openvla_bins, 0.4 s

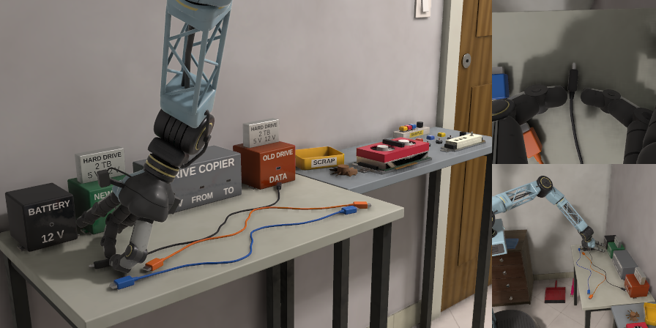R -242 173 1084, -48 87 9, -46 -35 82, 16, tips 0 -21 158, 30 123 159, 0 19 160, -30 123 159. Camera 1242, -2 -96 -27

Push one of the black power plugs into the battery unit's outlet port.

128 129 127 128 128 128 3 128 131 128 128 128 128 128 123 128 128 128 128
